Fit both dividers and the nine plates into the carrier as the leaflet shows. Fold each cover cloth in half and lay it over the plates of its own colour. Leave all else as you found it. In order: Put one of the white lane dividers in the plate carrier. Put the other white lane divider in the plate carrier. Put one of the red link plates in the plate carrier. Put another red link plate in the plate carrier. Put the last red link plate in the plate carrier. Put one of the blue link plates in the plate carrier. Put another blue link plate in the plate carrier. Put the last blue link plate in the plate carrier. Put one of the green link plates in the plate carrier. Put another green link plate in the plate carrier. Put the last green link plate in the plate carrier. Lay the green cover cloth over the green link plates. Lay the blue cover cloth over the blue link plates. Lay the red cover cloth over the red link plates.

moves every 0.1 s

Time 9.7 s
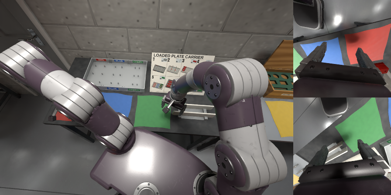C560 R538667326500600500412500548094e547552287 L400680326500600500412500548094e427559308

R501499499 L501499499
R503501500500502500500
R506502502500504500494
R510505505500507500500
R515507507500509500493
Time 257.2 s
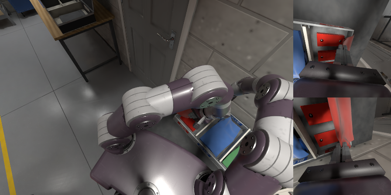C560 R605675350479593528444465575008e591573290 L567676319478593529444464574003e537566294

R506510489502500501500 L507510489502500501500
R506510489502500501500 L507511490
R506511489 L506512490501501501500
R506512490501500501500 L506512490501500501500
R506512490 L506512490501500500500
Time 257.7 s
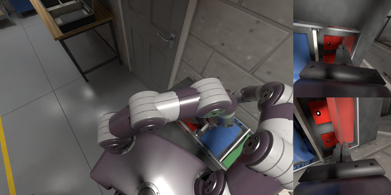C560 R608681345477592531445462574008e595577288 L570682314476592531445461574003e542573290

R506511490501500500500 L506511491501500500500
R505510491501500500500 L505510492501500500500
R504509493 L504508493
R503506495 L503506494
R501504496 L502504496
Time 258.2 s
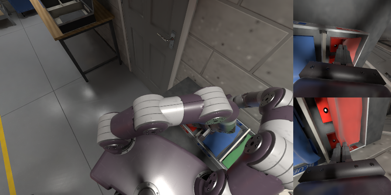C560 R611687341476592532445460573008e598580287 L574688310476592532445460573003e545578287

L500502498
R499500499
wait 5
L499499500
hold
hold
hold
R500500497 L500500499
R501502496 L501502497
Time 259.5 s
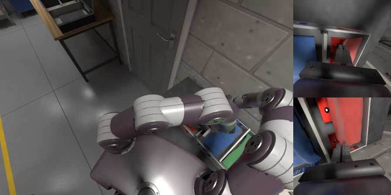C560 R612687341476592532445461573008e599581287 L574688310476592532445460573003e546579287

R502503495 L502502496
R502502495 L502502495
R502502495 L502502495
R502502496 L501502496499501499500
L500501498
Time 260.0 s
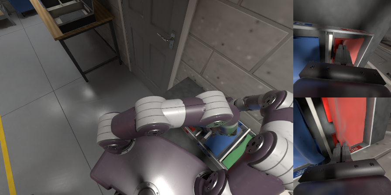C560 R613689339476592532445460573008e600582286 L576690308477592532445461574003e546581286

R500500499
L499499500
hold
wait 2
R498499500500500500507 L498499500500500500512
R498499501
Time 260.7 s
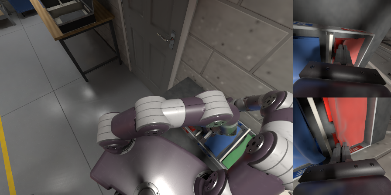C560 R614689338476592532445461573015e600582286 L576690308477592531445461574008e546581286

R498499501 L498499501
R498498501 L498499501
hold
R498499500 L498499500
hold
hold
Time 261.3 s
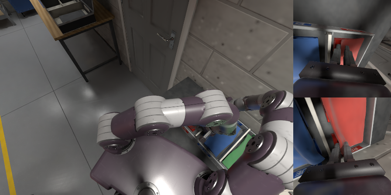C560 R613689339476592532445460573015e600582286 L575690308477592531445461574015e546581286

hold
R499496499 L499498499
R500494498 L500495498
R501491497 L501492497
R501489497 L501490496
R501486497 L502487495
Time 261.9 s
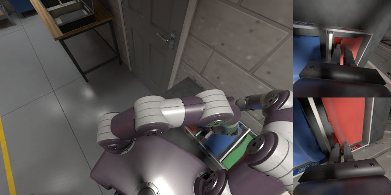C560 R614686338476592532445460573015e600580285 L576687307477592531445461574015e546579286

R501485496499500499506 L502485495500499500507
R502484496498500498500 L502484495498499499500
R502484495496500498508 L502485495497500498508
R502483495495500497500 L503485495496500496500
R502484495495500496508 L502485495495500496508
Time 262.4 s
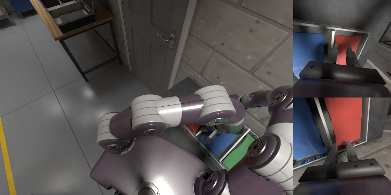C560 R616678336479594527444466575029e598573283 L578680305480594528444466575029e543573285

R503483495494500496500 L502484495495500496500
R503484495494500496506 L502484495495500496506
R502486495495500496500 L502486495495500497500
R501488496496500496503 L501489496495500497503
R500491497497500498500 L501491497
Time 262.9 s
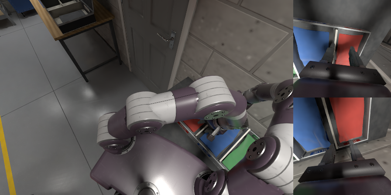C560 R617671334486597519442477578046e595567283 L580672302486597519442476578046e539566287

R500493498497500499500 L500494498498500498500
R500496499498500499500 L500496499
hold
hold
hold
R496496498500500499503 L496497498499500500503
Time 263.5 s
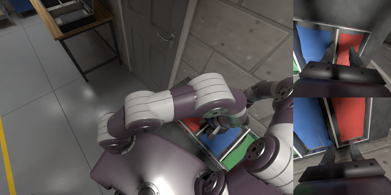C560 R618670333487598516441479578046e595566283 L580671302488598517441479578046e538564287

R493493497499500499509 L493494497499500499509
R490489496498500498500 L489490496498500498500
R487487495497500498510 L487487494497500498510
R484484493496500497500 L484484493496499497500
R482482492496500497510 L482482492496500497510
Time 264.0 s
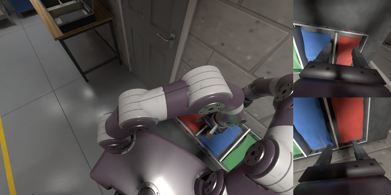C560 R613664331491599512441485579065e590560281 L575666300491599513441484579065e532557287

R481481492496500497500 L481481491495500497500
R481480491495500497509 L481481491495500497509
R481480491495500497500 L481481491495500497500
R481481492495500497507 L481481492495500497506
R484483493496500497500 L483483493496500498500
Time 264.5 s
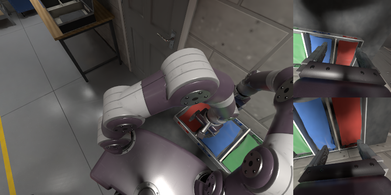C560 R604654327497600505440494580091e581552277 L566656296497600504440495580090e520546286

R486486494496499498503 L486486494497500498504
R489489495497499499500 L490489495497500499500
R493492497498500499500 L492492496498500499500
R496495498
hold
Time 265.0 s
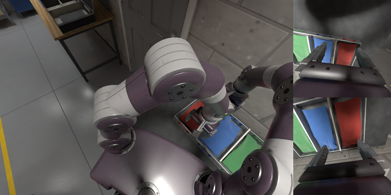C560 R599650325500600501440500580094e577549275 L562651294500600500440500580094e514542286

hold
L499499499
hold
B494503500
B484508500
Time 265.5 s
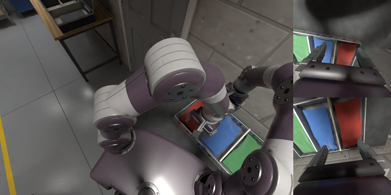C560 R599650324500600500440500580094e576549274 L561651293500600500440500580094e513542285

B472513500
B462518500
B453522500
B446525500
B442527500
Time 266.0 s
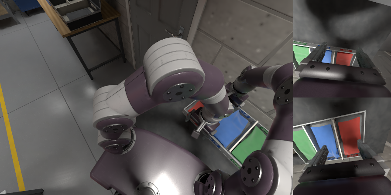C560 R599649324500600500440500580094e577548275 L561651293500600500440500580094e513542285

B441528500
B442528501
B444526501
B450524500
B458520500
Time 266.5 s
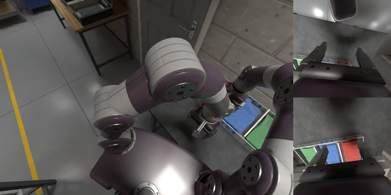C560 R600649325500600500440500580094e578549276 L562651294500600500440500580094e515542287

B468515500
B479510500
B490505500
hold
hold
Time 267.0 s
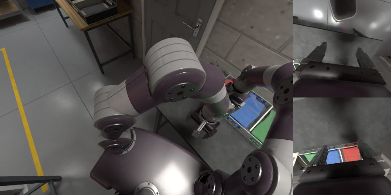C560 R600649325500600501440500580094e578549276 L562651294500600500440500580094e515542286

hold
hold
hold
hold
hold
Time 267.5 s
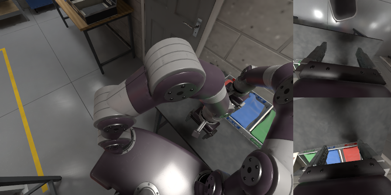C560 R599649325500600500440500580094e577549275 L562651294500600500440500580094e514542286

hold
hold
hold
hold
hold
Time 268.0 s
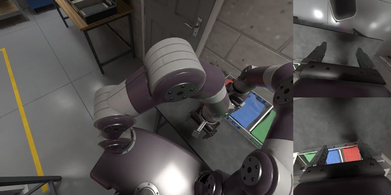C560 R599650325500600500440500580094e577549275 L561651294500600500440500580094e514542286

hold
hold
hold
hold
hold
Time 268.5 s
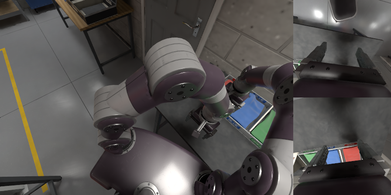C560 R599650325500600500440500580094e577549275 L561651294500600500440500580094e514542286

hold
hold
hold
hold
hold
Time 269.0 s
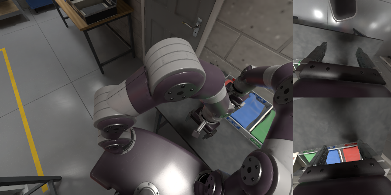C560 R599650325500600500440500580094e577549275 L561651294500600500440500580094e514542286

done
